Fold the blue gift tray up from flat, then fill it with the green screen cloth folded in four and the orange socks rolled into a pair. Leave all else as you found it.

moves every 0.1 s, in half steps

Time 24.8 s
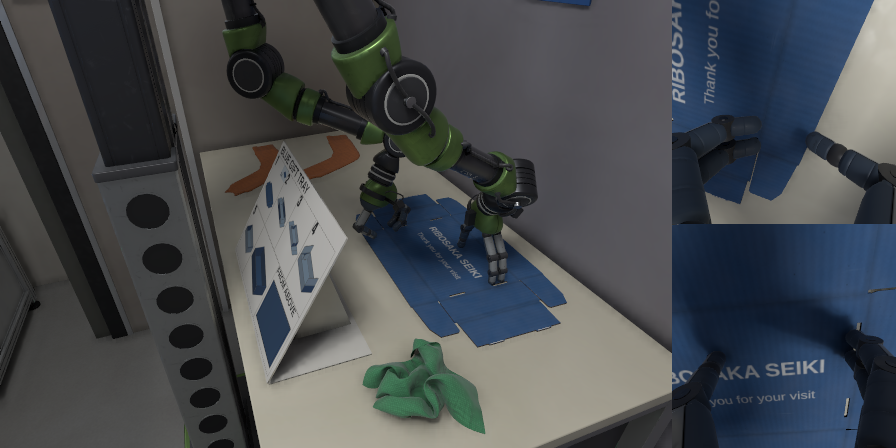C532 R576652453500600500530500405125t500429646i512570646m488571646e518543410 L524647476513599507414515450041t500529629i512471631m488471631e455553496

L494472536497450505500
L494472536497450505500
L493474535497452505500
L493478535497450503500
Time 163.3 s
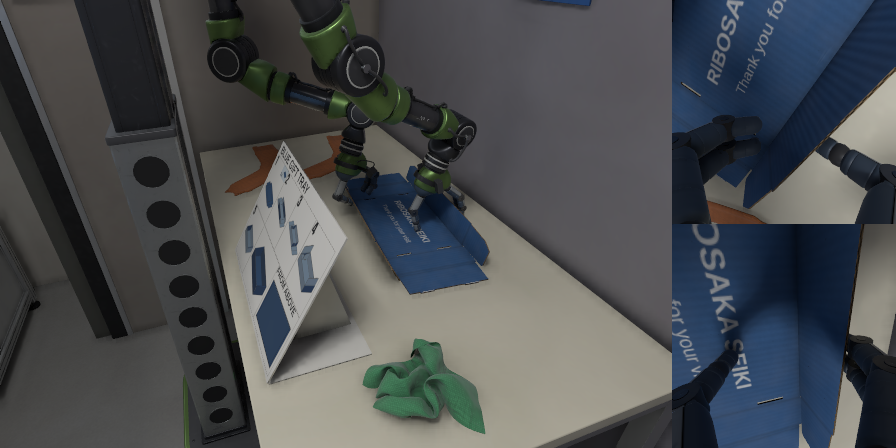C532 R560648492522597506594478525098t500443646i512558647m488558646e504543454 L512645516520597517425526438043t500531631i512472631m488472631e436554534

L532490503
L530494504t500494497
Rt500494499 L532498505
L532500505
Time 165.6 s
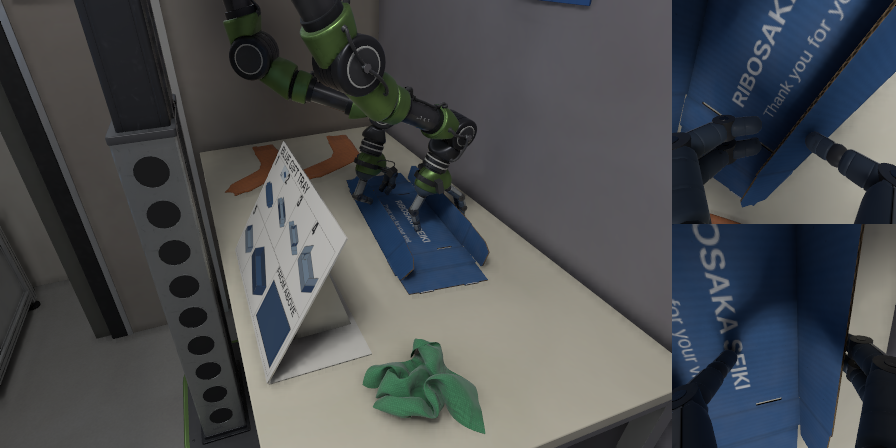C532 R561648492522597506594477525099t500441646i512558647m488558646e504542454 L524647519519597516425525438040t500528629i512472631m488472631e449552532

L506510501
L506512501t500500501
hold
R491516496 L506510501
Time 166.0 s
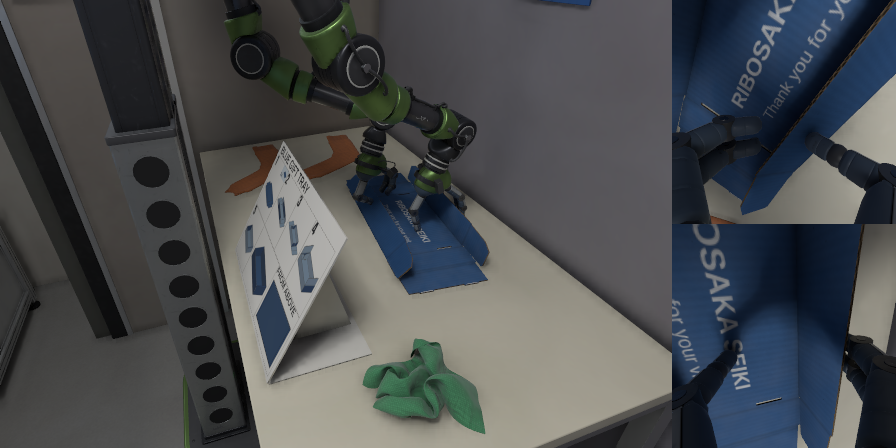C532 R561648492522597506594477525099t500441646i512558647m488558646e504542454 L524647519519597516425525438039t500528629i512472631m488472631e450552532

L504506501t500501502
L502504500
L496500499
L491494496
Rt500489498 L485490495t500501502
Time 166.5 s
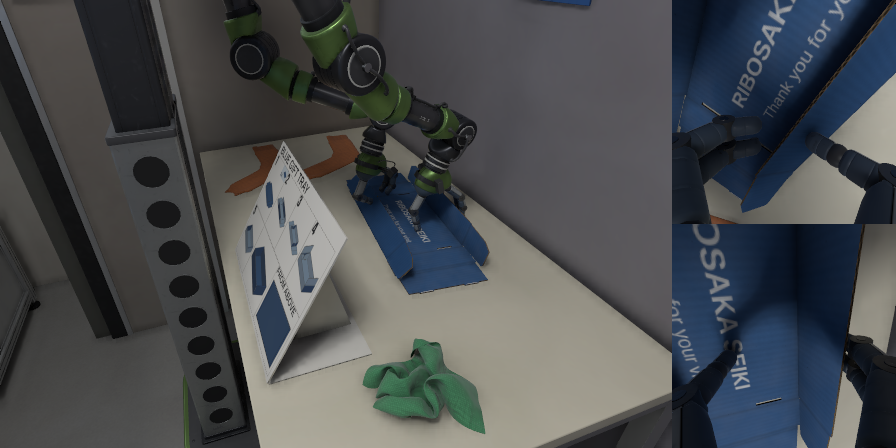C532 R561648492522597506594477525100t500441645i512558647m488558646e505542454 L524647519519597516425525438040t500528629i512472631m488472631e449553532

L479488493
L475488495t500501502
L473490494t500501501
L471492494
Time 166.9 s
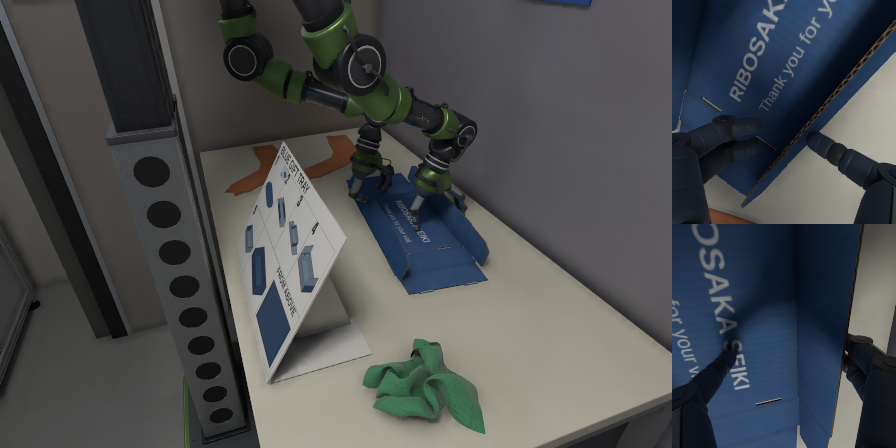C532 R561648492522597506594477525100t500441645i512558647m488558646e504542454 L521645518520597516425525438041t500530631i512472631m488472631e444553533

Rt500490498 L469496493
L469498493
L469502493t500500499
L471506492t500499499
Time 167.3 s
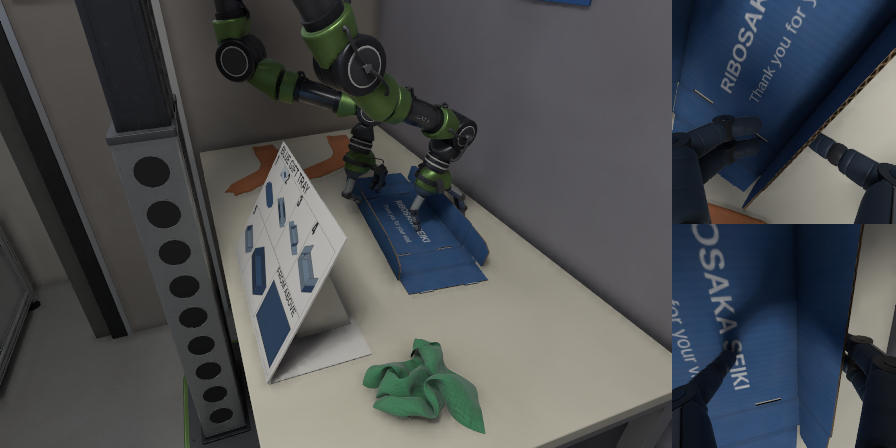C532 R561648492522597506594477525100t500441645i512558647m488558646e504542454 L516644517520597516426526438041t500530631i512472631m488472631e440554533

L471508492
L477508495
L482506496
Rt500492499 L490504498
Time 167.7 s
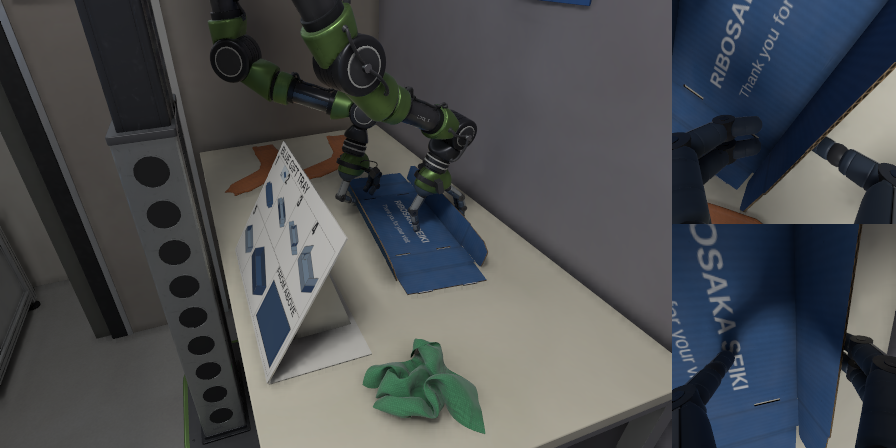C532 R561648492522597506594478525102t500438645i512558647m488558646e504542454 L513645516520597516426526438041t500529630i512472631m488472631e437554534

hold
R493514494t500495499
hold
Rt500497500
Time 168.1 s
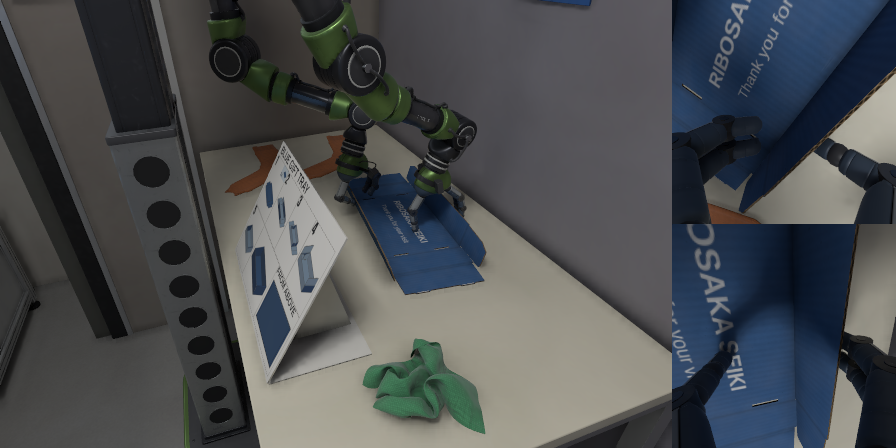C532 R560648492521598506594478525104t500436644i512558647m488558646e504542454 L512646516520597516426526438041t500529630i512472631m488472631e436554534

Rt500498500 Lt500500499
Rt500499500
Rt500500501 L498500500t500504499i500496500m500496500
Rt500500501 L495498503t500514511i500487511m500488511
Rt500501501 L490494508t500520516i500484515m500484515
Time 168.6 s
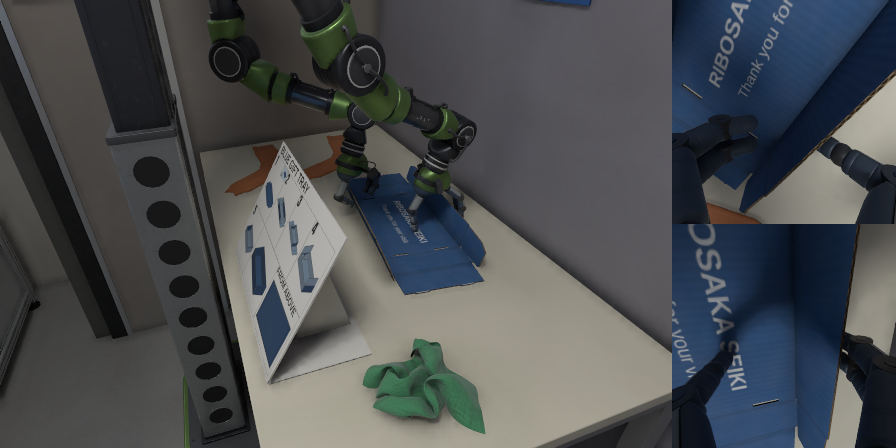C532 R560648492521598506594478525103t500437645i512558647m488558646e504542454 L512646516520597516426526438057t500538635i512464637m488464637e436554534

Rt500501501 L482488519500496500500t500523514i500479513m500479513
Rt500502501 L477482532498492502500t500524507i500476507m500475507
L475480550497490503500t500520502i500477502m500477502
Rt500503501 L474484566497488505500
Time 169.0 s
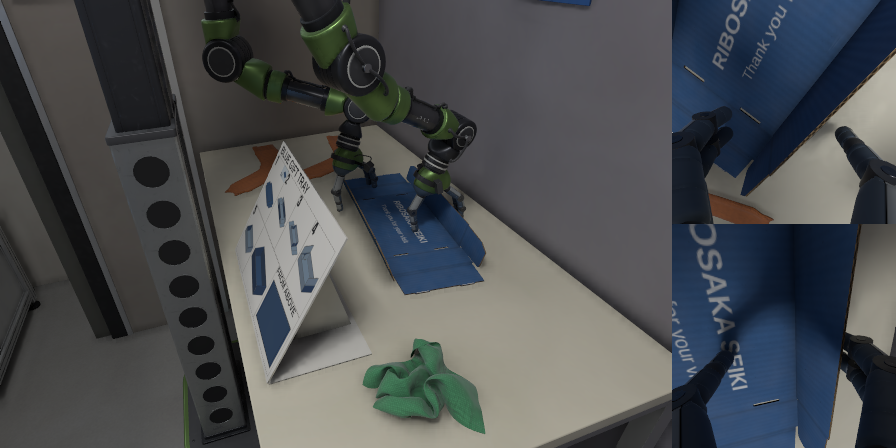C532 R560648492521598506594479525103t500438645i512558647m488558646e504542454 L508643522518597516428524435113t500566646i512436647m488436647e432554535

Rt500503501 L479490579497488505500
Rt500503501 L482498586497488505500i500498500m500498500
Rt500504501 L483502588495488505500
L485506591495488503500
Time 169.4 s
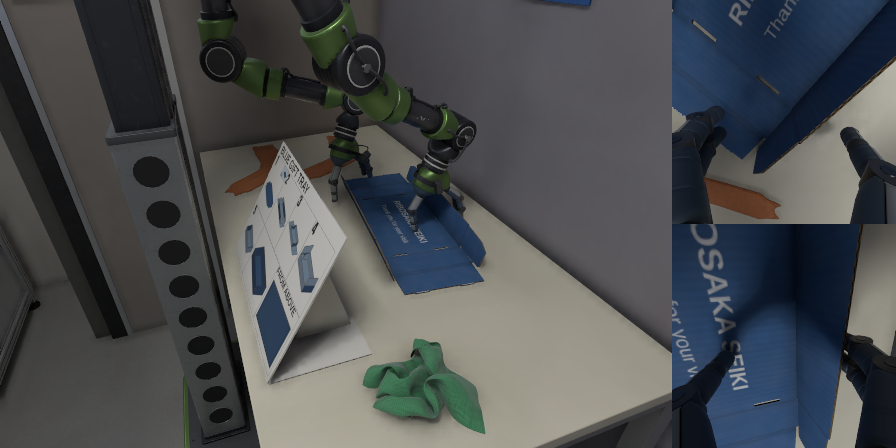C532 R560648492520598506594479525102t500439645i512558647m488558646e504542454 L506643535514598514431520430120t500569645i512432647m488432647e429554535

Rt500504501 L486506587497488503500
Rt500504501 L488506583497488503500
Rt500505501 L490506574497488505500
L494504568497488505500
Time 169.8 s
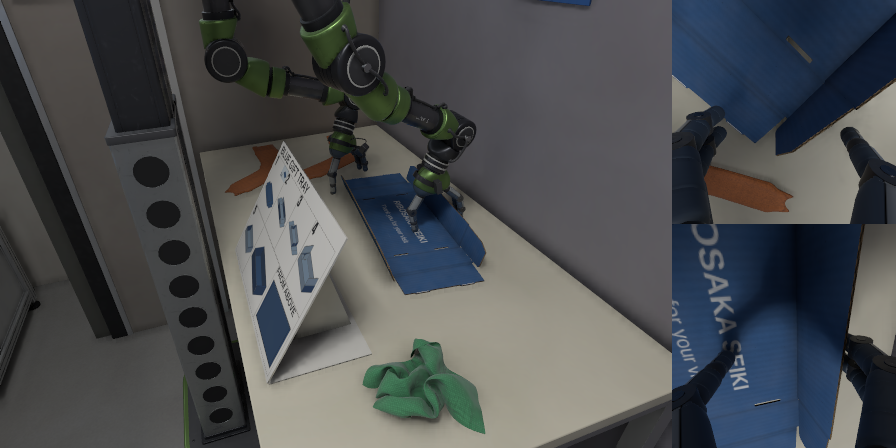C532 R560648492520598505594479525101t500440645i512558647m488558646e505542454 L504644548512599512436517425120t500569645i512432647m488432647e431554534

L500504557497488505500
L507504546497488503500
Rt500505502 L515504534495490503500
L521504525495488503500
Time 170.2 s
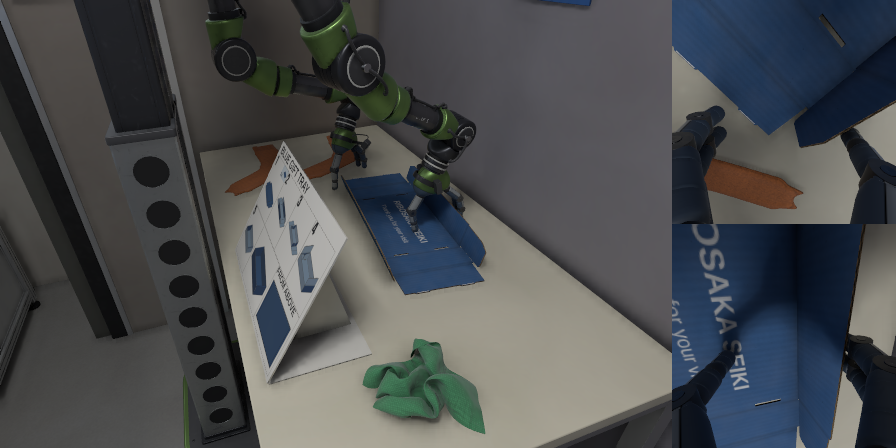C532 R559648492520598505594479525101t500440645i512558647m488558646e504542454 L505645555509599511440514421120t500569645i512432647m488432647e435554536

L528500520495486505500
Rt500506502 L533496519495482505500
L537492520497480503500
L537488518498478502500
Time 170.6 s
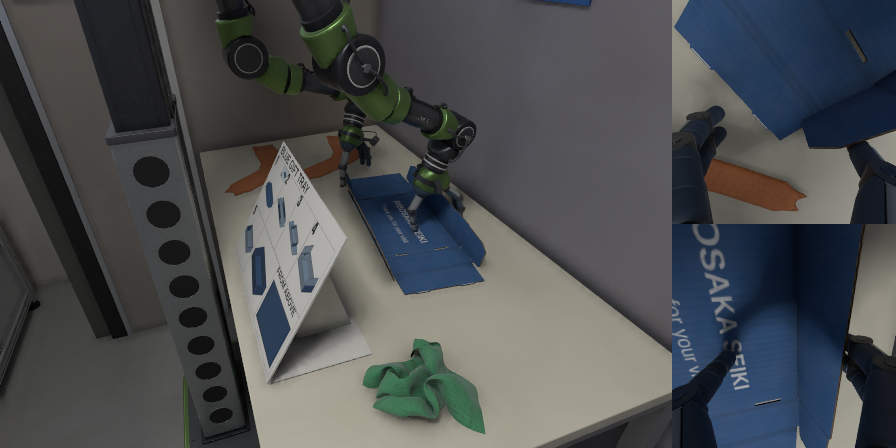C532 R559648492520598505594479525101t500440646i512558647m488558646e504542454 L509644558506599509446511416121t500569645i512432647m488432647e442553538

L538488512500478500500
L539486508500478500500
Rt500506501 L538486502500478500500
L535486497500480500500
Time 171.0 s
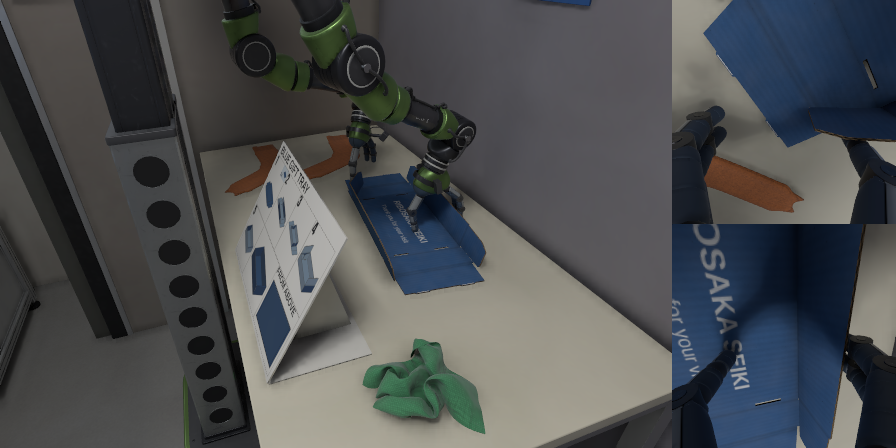C532 R559648492520598505594479525100t500440646i512558647m488558646e504542454 L516642560504599509458510410121t500569645i512432647m488432647e446553540

L534488493500480500500
Rt500506501 L529490488500478500500
L527490481500478500500
L521492476500478500500
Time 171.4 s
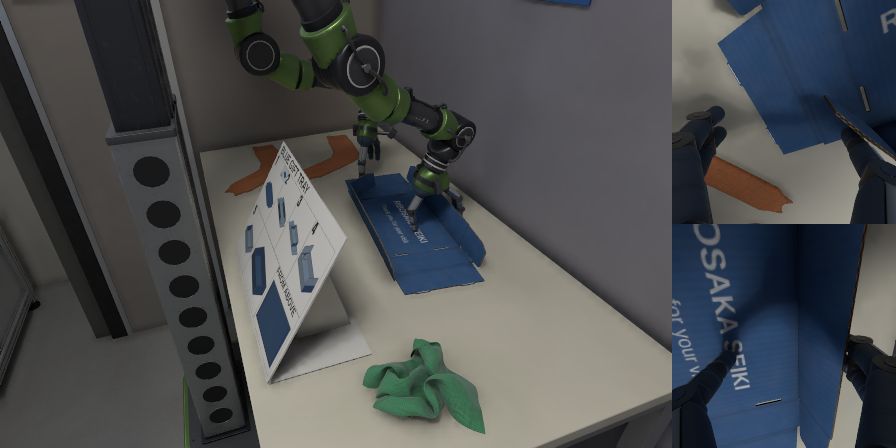C532 R559648492520598505594479525100t500441645i512558647m488558646e504542454 L520641558503599510468510406120t500569645i512432647m488432647e449552541

L519492469500478500500
L513494466500478500500
Rt500506502 L508496461500478500500
L502498460500478498500
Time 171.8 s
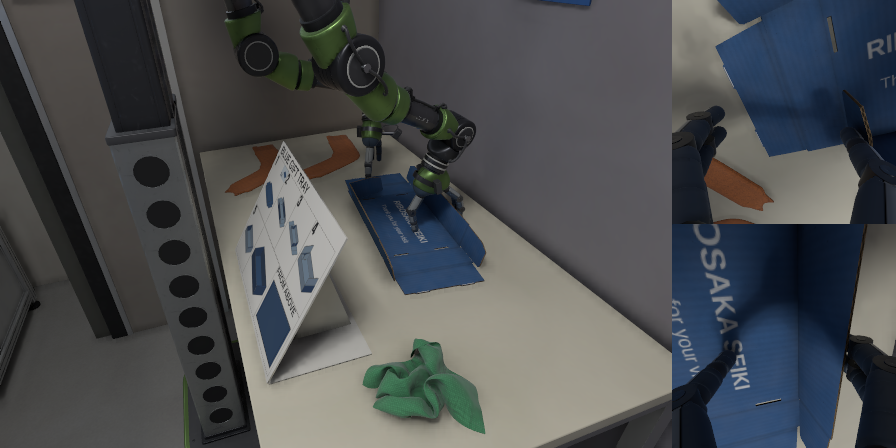C532 R559648492520598505594479525100t500441645i512558647m488558646e504542454 L522640553502599510479510403120t500569646i512432647m488432647e448553540

L499500457500478498500
L493502456500478500500
L489502455500478500500
L485502456500480500500
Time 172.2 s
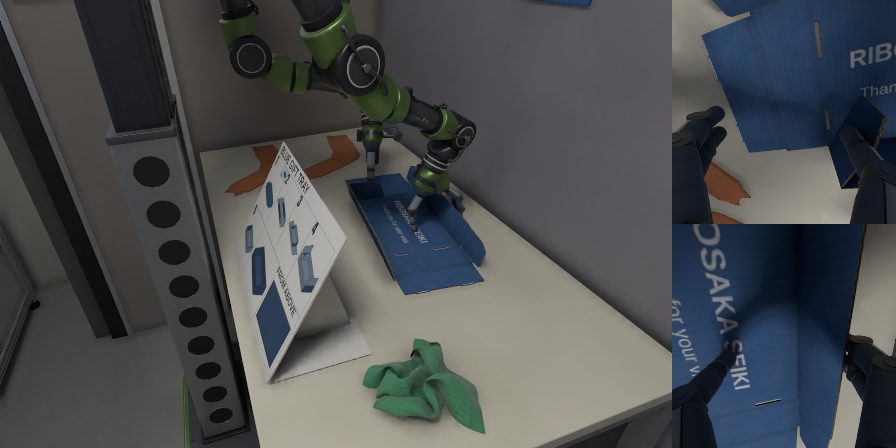C532 R559648492520598505595479525100t500441646i512558647m488558646e504542454 L521640546501599511491511401120t500568646i512432647m488432647e445553538

L480504459500480500500
L477506462500480500500
L475506464498478500500
L472506468498478500500
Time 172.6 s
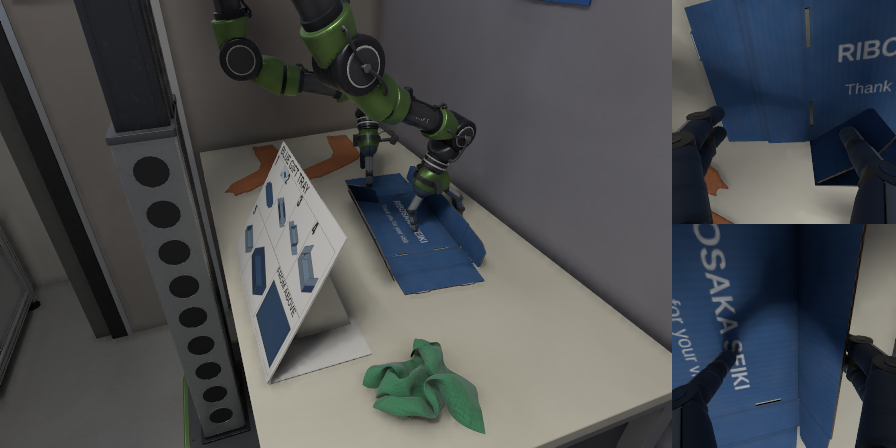C532 R559648492520598505595479525100t500441646i512558647m488558646e504542454 L518641541500599511502511401120t500568646i512432647m488432647e439554536

L473504472500478500500t500501500
Rt500507501 L474504476500480500500
L481504484
L486502489500492500500t500501499
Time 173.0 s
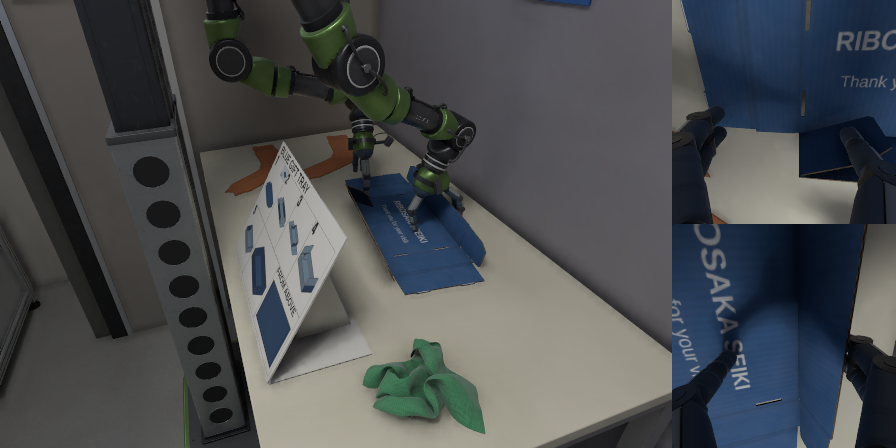C532 R559648492520598505595479525099t500441645i512558647m488558646e504542454 L514641537499599510512511401120t500569646i512432647m488432647e434554535

hold
Rt500506502
hold
L500500498t500501500
hold
Lt500501500
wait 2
L500500498
hold
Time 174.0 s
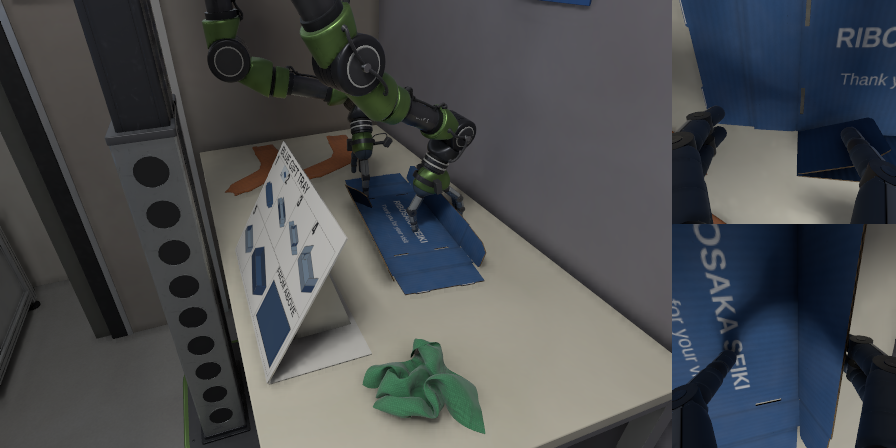C532 R559648492520598505595479525100t500441646i512558647m488558646e504542454 L514642537498599510513511401121t500570645i512432647m488432647e433554535

hold
L505500505
L509498514
L517494534500498500500
L519490553500496500500
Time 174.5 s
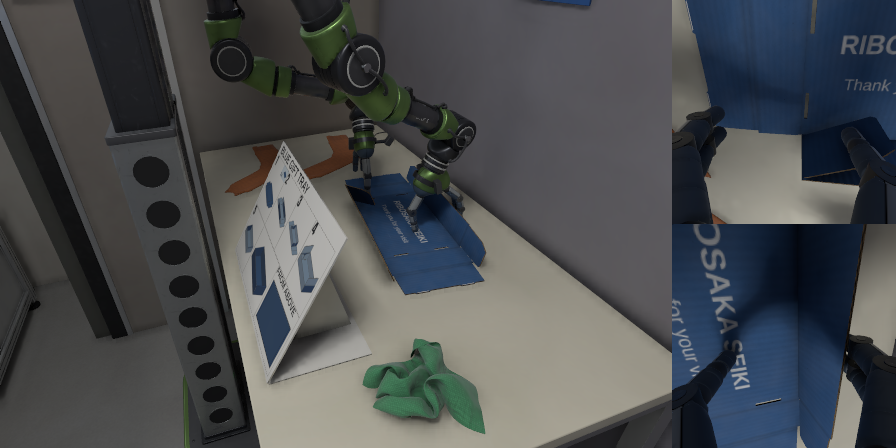C532 R559648492520598505595479525100t500441646i512558647m488558646e504542454 L515641540498599510513510401121t500570645i512432647m488432647e434554535

L516490571500492500500
L510490580500488500500t500499500
L507492583500484500500
Rt500507501 L511490582502482500500
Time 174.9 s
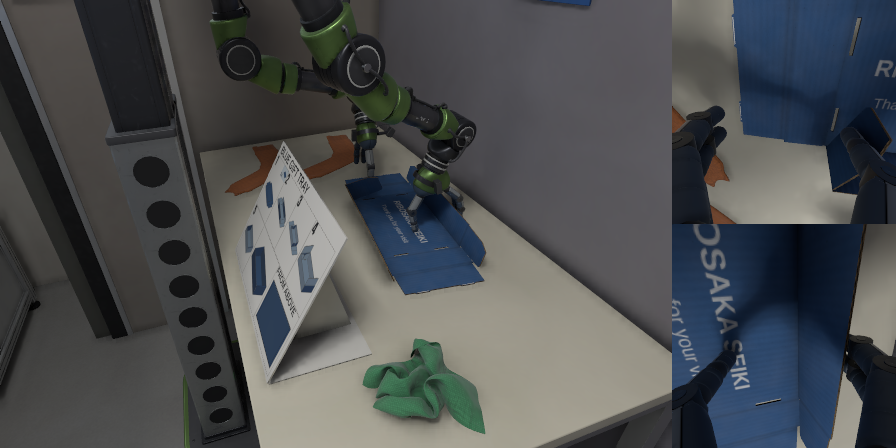C532 R559648492520598505595479525100t500441646i512558647m488558646e504542454 L517640552498600510519510402120t500569645i512432647m488432647e438554537

L522490580502480500500
L533490576502480500500
L546488573502480500500
L553486567500480500500
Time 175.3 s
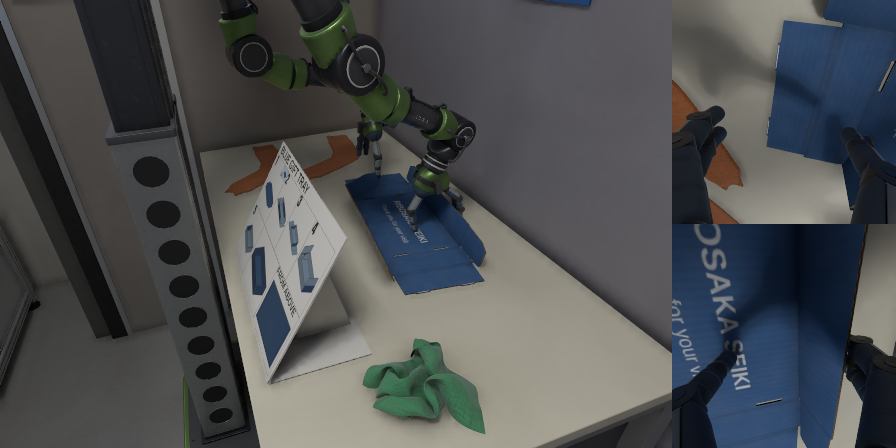C532 R559648492520598505595479525099t500441645i512558647m488558646e504542454 L522638564497599510530510405120t500569645i512432647m488432647e444553540

L561480558500478500500
L568476547500478500500
L573472540502478498500
L576474535502478498500
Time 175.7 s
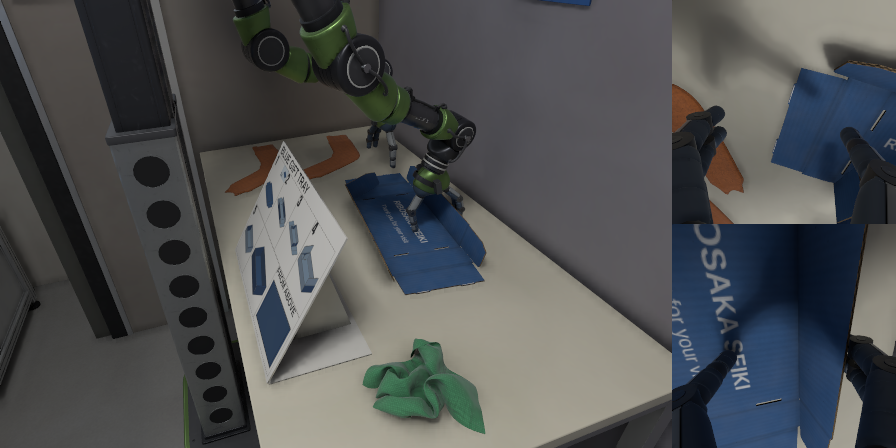C532 R559648492520598505595479525100t500441645i512558647m488558646e504542454 L533635572496599509541510409120t500569645i512432647m488432647e454551545

Rt500506502 L580482529500478500500
L581494521500478500500
L575510512500480500500
L563528503500482500500
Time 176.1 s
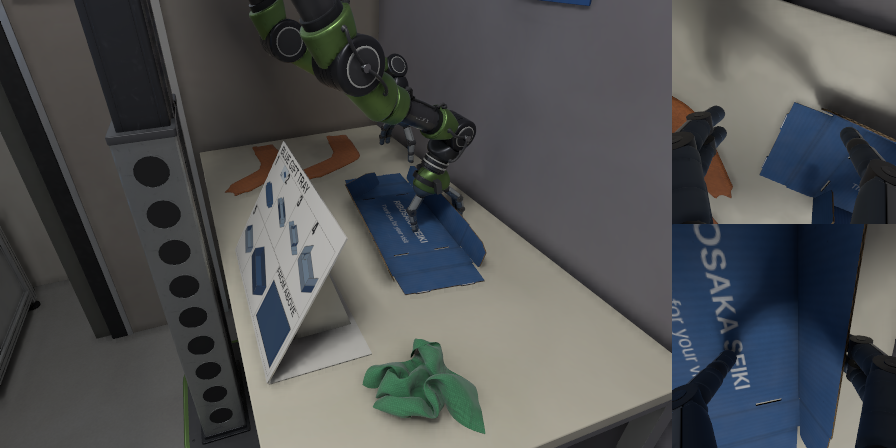C532 R559648492520598505594479525100t500441646i512558647m488558646e504542454 L544634575494599509550510414120t500569645i512432647m488432647e465547550

L542546493500486498500
L524556485500488498500
L508552483
L499538485
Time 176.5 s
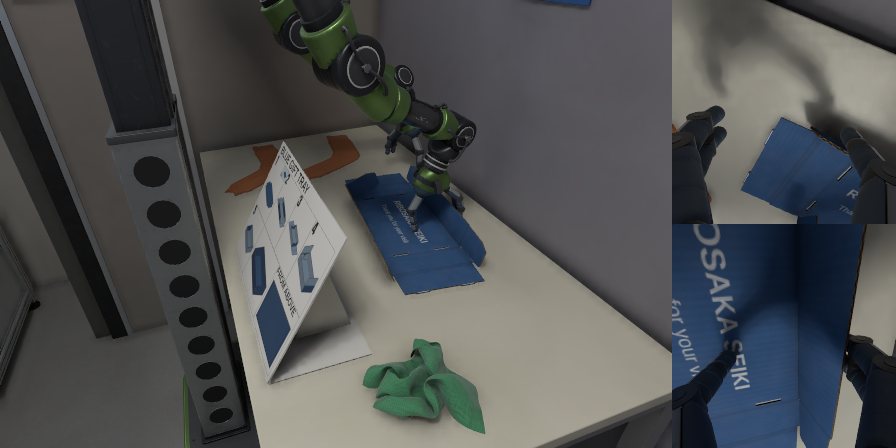C532 R559648492520598505595479525100t500441646i512558647m488558646e504543454 L549643573494599508556510418120t500569645i512432647m488432647e473543553

L494522489
hold
hold
hold
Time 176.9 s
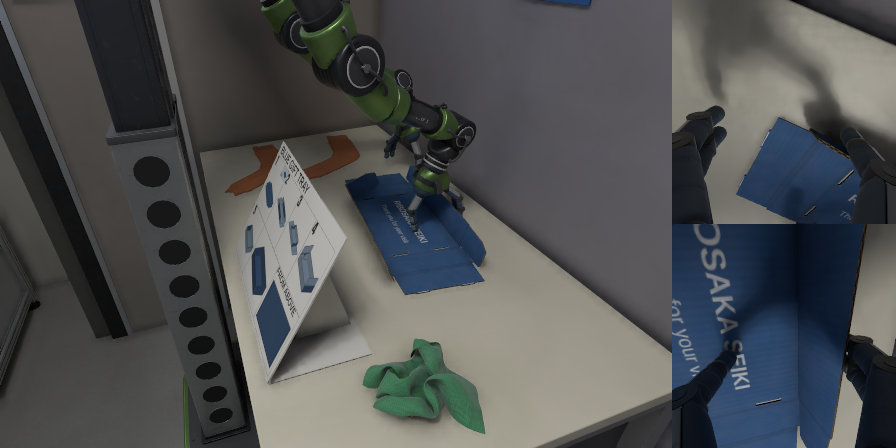C532 R559648492520598505594479525100t500441646i512558647m488558646e504543454 L548644572494599508556510418120t500569645i512432647m488432647e474543553

hold
R503512497 L490500498500502500500
L478500495500504500500
L471498494500506500500
L467494493500508500500
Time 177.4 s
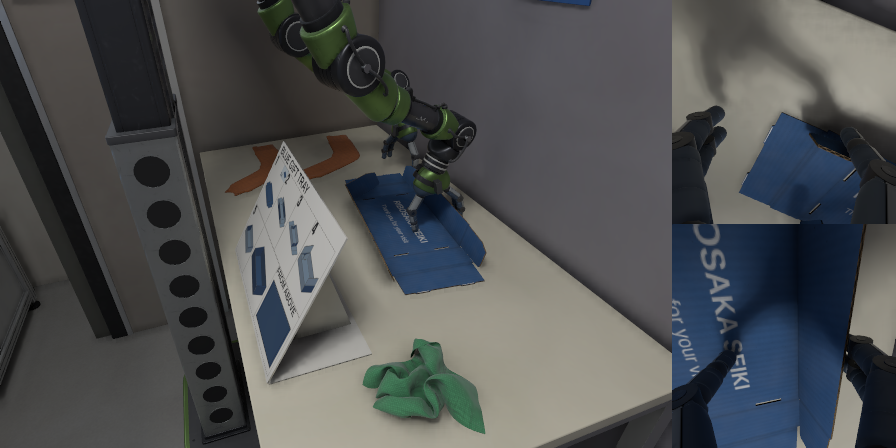C532 R559648492520598505595479525100t500441646i512558647m488558646e504543454 L546644572495600508555510417120t500569645i512432647m488432647e471544552

L467490491502508500500
L466490489502508500500
L467488483502508500500
Rt500507501 L466488478500508500500t500500501
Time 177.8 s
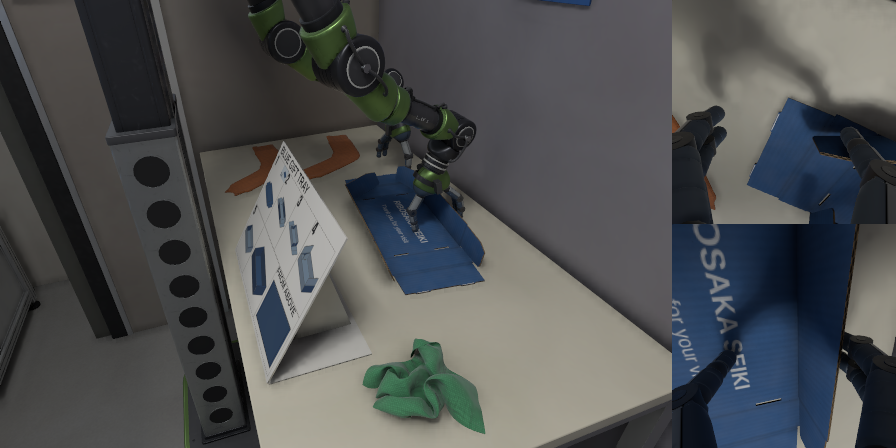C532 R559648492520598505595479525100t500441646i512558647m488558646e504543454 L541643570495599509551511415120t500569645i512432647m488432647e464547549

L469488473500508502500
L472488469500508502500
L476488466500508500500
L479490463500510500500
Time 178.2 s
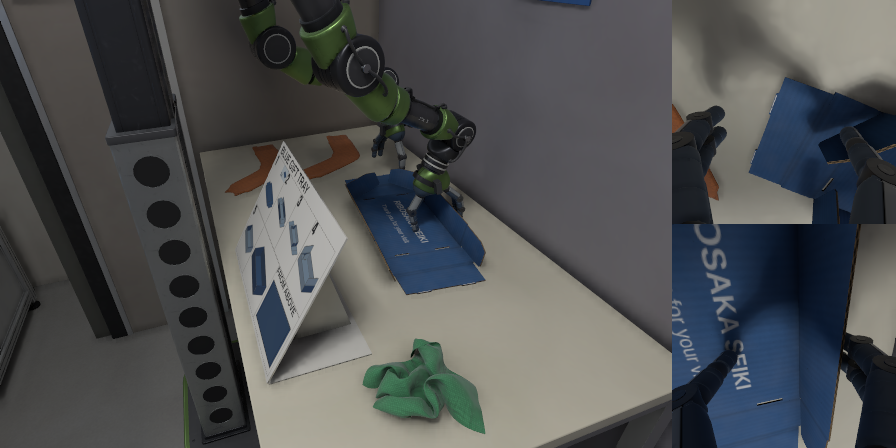C532 R559648492520598505594479525099t500442645i512558647m488558646e504543454 L537641566495599509548511413120t500569646i512432647m488432647e458550546

L484490460500510500500
L488492459500510500500
L495494456500508500500t500501499
Rt500505502 L499496457500508500500
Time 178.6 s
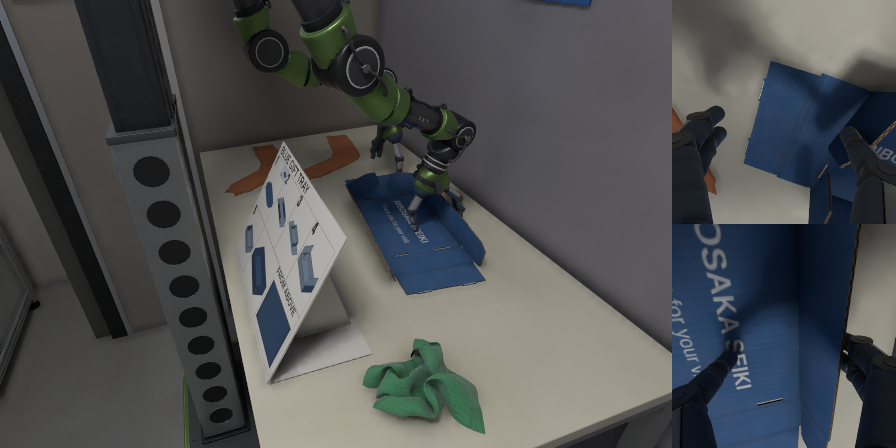C532 R559648492520598505594479525099t500442645i512558647m488558646e504543454 L535640560496599510543511410120t500569646i512432647m488432647e454551543

Rt500504502 L503496456500508500500
L510498455500508500500
R500512498 L513500456500508500500
L517502457498508500500
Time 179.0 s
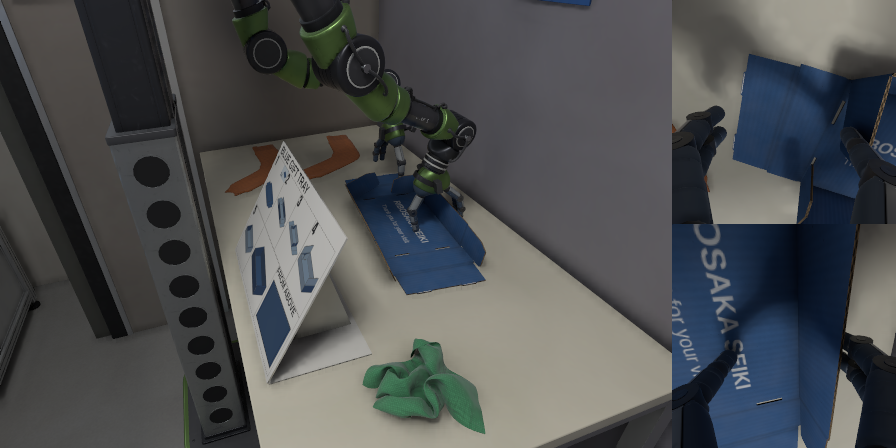C532 R560648492520598505594479525099t500441646i512558647m488558646e504543454 L536640554496599510540511409120t500569646i512432647m488432647e454551541

L523502460498508500500
Rt500504501 L526502463500508500500
L529502467500508500500
L531504472500508500500
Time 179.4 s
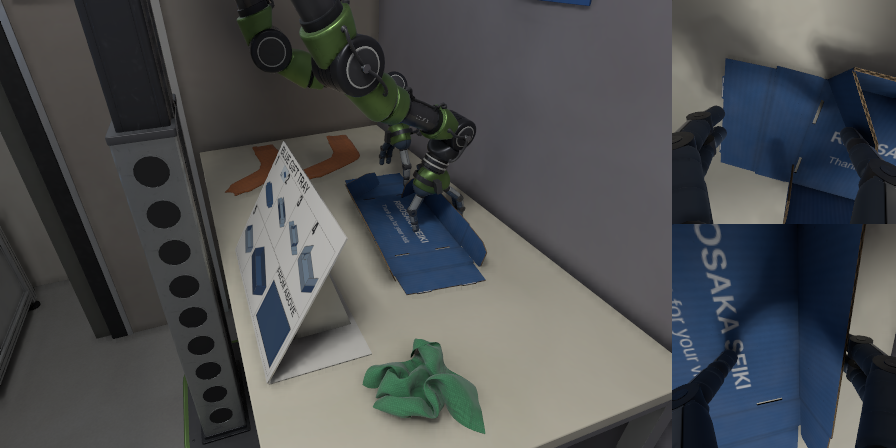C532 R559648492520598505594479525099t500442646i512558647m488558646e504543454 L540640547496599510535511407120t500569646i512432647m488432647e457551540

L532506476500508500500
L531506480500508500500
Rt500503500 L528506483500508500500
L525504487500510500500
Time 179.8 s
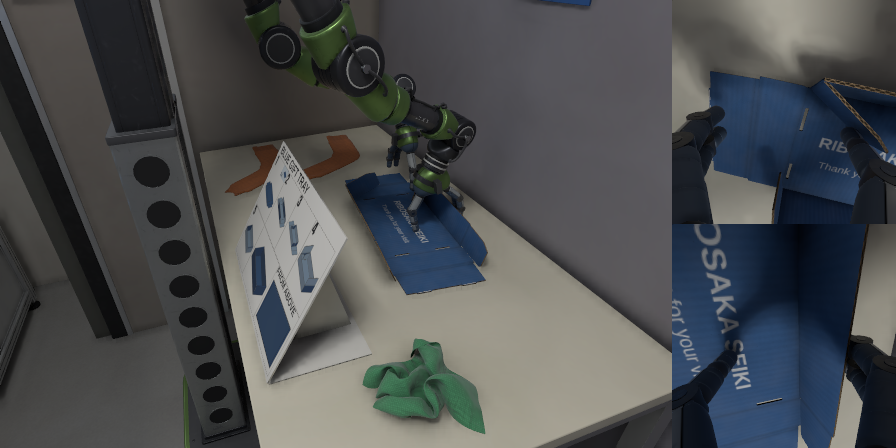C532 R559648492521598505594479525099t500442646i512558647m488558646e504543454 L545641545497599510531511406120t500569645i512432647m488432647e463549541

L520502492500510500500
Rt500503501 L515502495500508500500
L509502498500508500500
Rt500502501 L506500499500508500500
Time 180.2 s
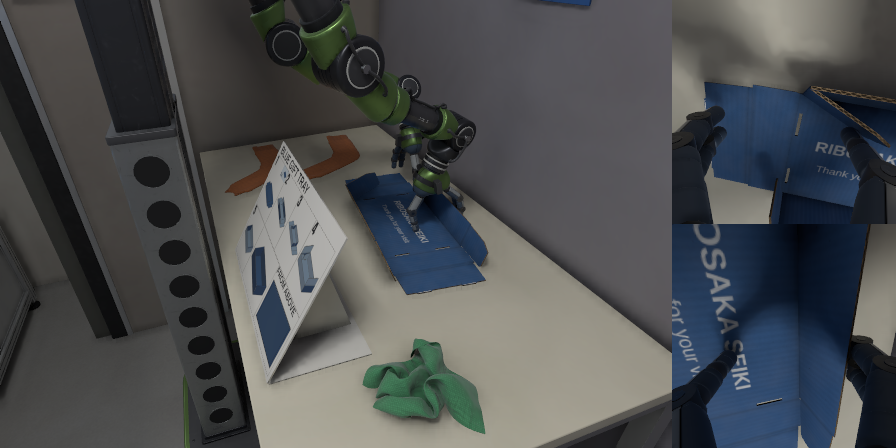C532 R560648492521598505594479525099t500441645i512558647m488558646e504543454 L547642544497599510527511404120t500569645i512432647m488432647e467547541

hold
hold
hold
hold
Rt500502502 L495498503
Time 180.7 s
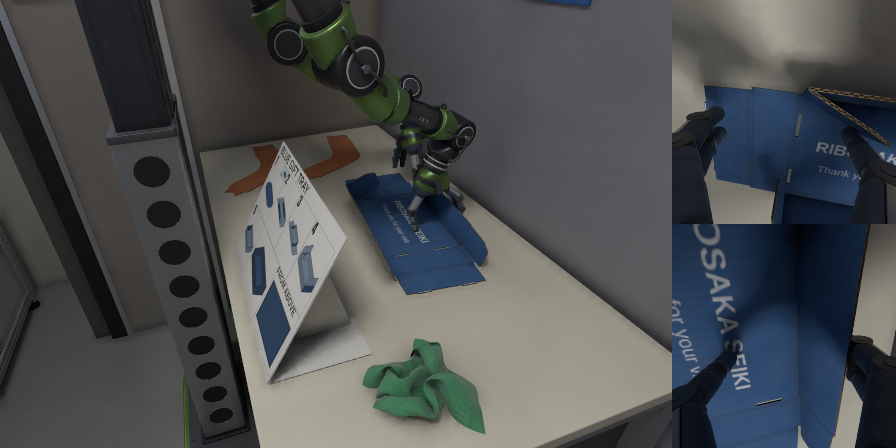C532 R560648492521598506594478525099t500441645i512558647m488558646e504543454 L547642544497599510524511404120t500569645i512432647m488432647e468547541

L490496508
L478494518498502500500
L468494528t500501500
R498508498 L461496539492504498500
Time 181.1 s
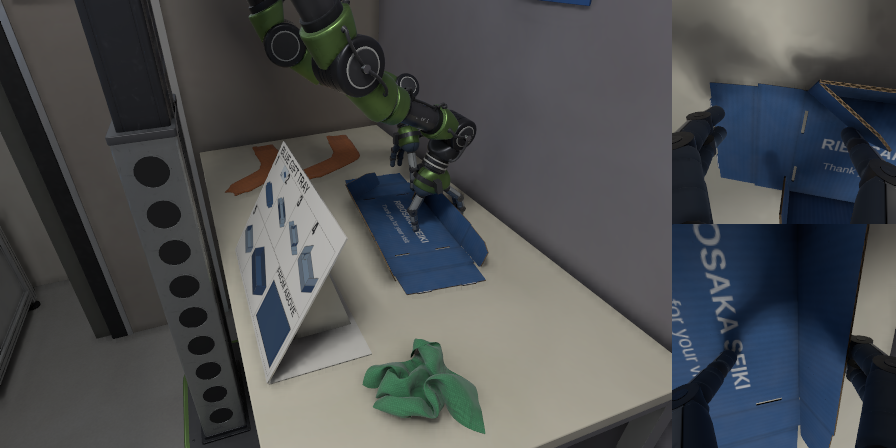C532 R560648492521598506594479525100t500441646i512558647m488558646e504543454 L545641546497599510524510403121t500570645i512432647m488432647e465548542

R500502498 L461498547489504496500
R502498498 L464502554484502497500t500499500
R504492499t500502500 L470504557482502496500
R506488499t500502500 L471504559482500496500
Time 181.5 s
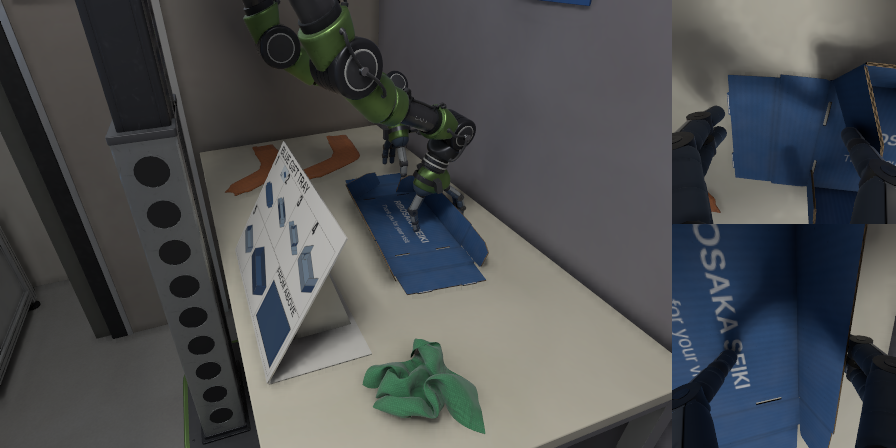C532 R560648492522597506594477525099t500442647i512558647m488558646e503544453 L540641554499600503522503403121t500569645i512432647m488432647e461549544

R506484499t500500499 L473504562482500496500
R506482499t500498499 L471502559484500497500
R508482500 L471502557486500497500
R510482502 L476500546488500498500
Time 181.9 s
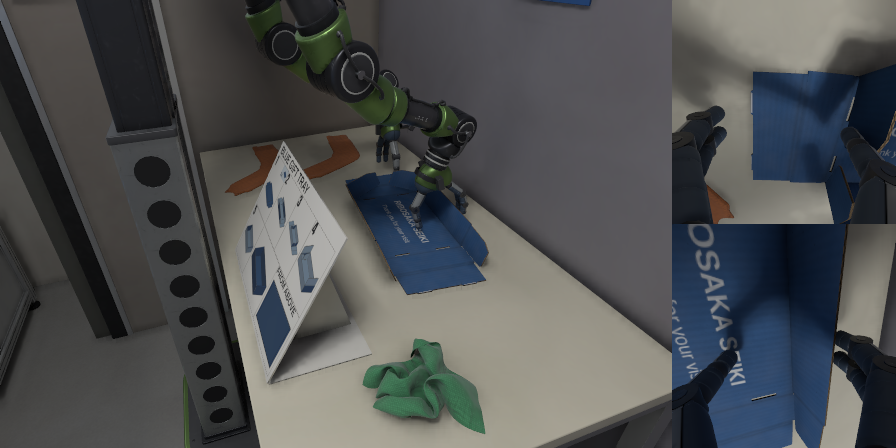C532 R561645492524597506594476525099t500441646i512558647m488558646e501544452 L536642563501600493522493403120t500569645i512432647m488432647e462548549

R512484502 L481500533492500498500
R510486502
hold
L498498502
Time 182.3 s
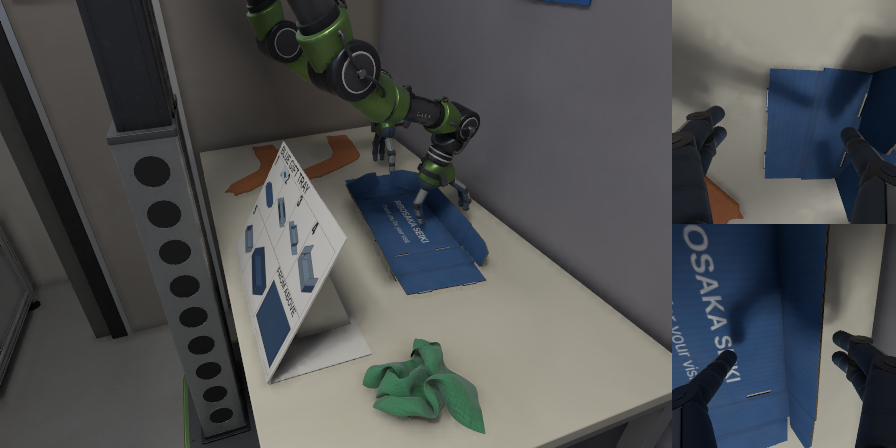C532 R563643492524597506594475525100t500441646i512558647m488558646e502544452 L533642567502599490522490403120t500569645i512432647m488432647e462548552

hold
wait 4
Lt500502500i500498500m500498500
Lt500504500i500496500m500496500
Lt500505500i500495500m500495500
